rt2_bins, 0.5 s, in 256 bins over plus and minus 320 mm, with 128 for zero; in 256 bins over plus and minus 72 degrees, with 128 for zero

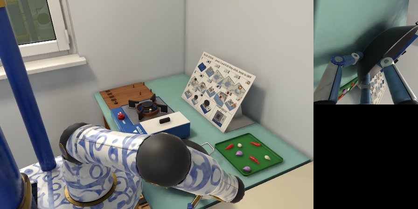R 400 -40 30, -2 77 -64, -1 64 77, 3, tips 0 -15 146, 6 3 146, -6 4 146. Base. Camera 55 -609 738, 32 81 -50, 92 -39 -5

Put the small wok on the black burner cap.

0 128 128 136 128 128 128 199 128 133 124 122 125 122 134 125 122 128 128 128
